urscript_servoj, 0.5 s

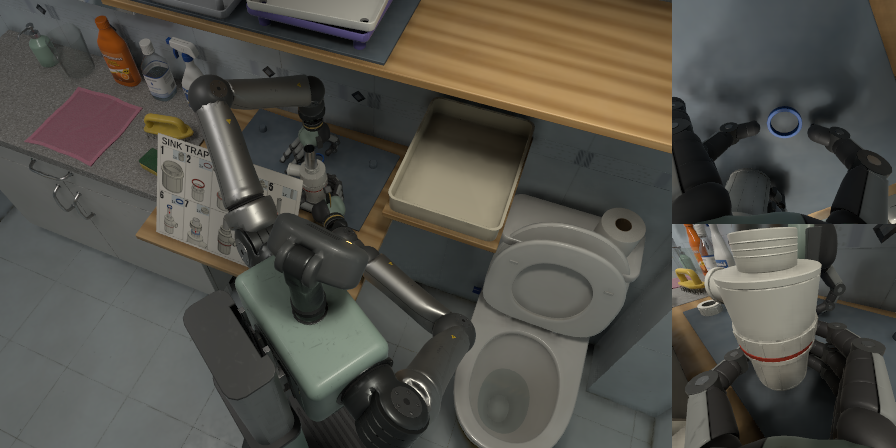R joints 56 -13 -95 94 2 -36 147, 332 446 47, 25 94 -22, 97 -26 2, 61, tips 0 -45 145, 23 37 146, 0 33 146, -23 33 146. L joints -10 123 -13 106 -57 25 -82, 404 560 19, 1 0 -100, 97 -24 1, 50, tips 0 35 131, 23 -103 129, 0 -33 133, -23 -101 130. Torso joints 593. Base. Camera -128 -430 1339, 28 48 -83, 83 -56 -4
servoj([0.9703, -0.2206, -1.6498, 1.6354, 0.0430, -0.6210, 2.5621]) # right
rq_move(132) # right
set_thumb([0.000, -0.045, 0.145]) # right
set_index([0.023, 0.037, 0.146]) # right
set_middle([0.000, 0.033, 0.146]) # right
set_ring([-0.023, 0.033, 0.146]) # right
servoj([-0.1660, 2.1542, -0.2264, 1.8446, -1.0006, 0.4354, -1.4234]) # left
rq_move(153) # left
set_thumb([0.000, 0.035, 0.131]) # left
set_index([0.023, -0.103, 0.129]) # left
set_middle([0.000, -0.033, 0.133]) # left
set_ring([-0.023, -0.101, 0.130]) # left
set_torso([0.593])
set_base([0.000, 0.000, 0.0000])

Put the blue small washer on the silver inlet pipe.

servoj([0.9705, -0.2210, -1.6508, 1.6342, 0.0448, -0.6201, 2.5607]) # right
rq_move(163) # right
set_thumb([0.000, -0.011, 0.138]) # right
set_index([0.023, 0.019, 0.142]) # right
set_middle([0.000, 0.019, 0.143]) # right
set_ring([-0.023, 0.019, 0.143]) # right
servoj([-0.1869, 2.1411, -0.2245, 1.8406, -0.9877, 0.4184, -1.4221]) # left
rq_move(152) # left
set_middle([0.000, -0.034, 0.133]) # left
set_ring([-0.023, -0.103, 0.129]) # left
set_base([0.000, 0.000, -0.0002])
